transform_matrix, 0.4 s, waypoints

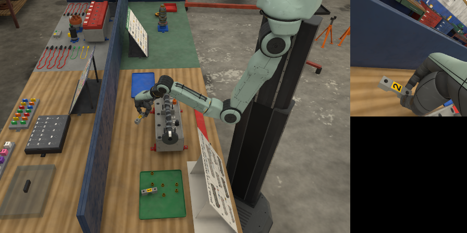R 274 -523 222, 1 -1 -100, 0 -100 1, 3, tips 20 42 148, 21 74 150, 8 54 76, -13 52 67. Base. Camera 1145 248 1247, -62 -41 -67, -56 83 2
matrix: 1.000 -0.002 0.011 0.274 -0.002 -1.000 -0.010 -0.523 0.011 0.010 -1.000 0.222; gripper: 0.003; thumb: 0.020 0.042 0.148; index: 0.021 0.074 0.150; middle: 0.008 0.054 0.076; ring: -0.013 0.052 0.067
base: 0.000 0.000 0.000

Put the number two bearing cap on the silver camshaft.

matrix: 0.910 -0.415 0.001 0.174 -0.415 -0.910 0.001 -0.487 0.000 -0.002 -1.000 0.253; gripper: 0.000; thumb: 0.024 0.076 0.133; index: 0.028 0.040 0.134
